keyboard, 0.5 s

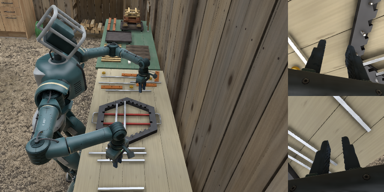R -59 895 687, 0 100 1, -52 0 -86, 22. L 54 930 1352, 0 100 -1, -54 0 -84, 36. Base. Camera 1037, 4 59 81, 100 -7 0

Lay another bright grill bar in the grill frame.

L> d47 f17 w96 k1 q28
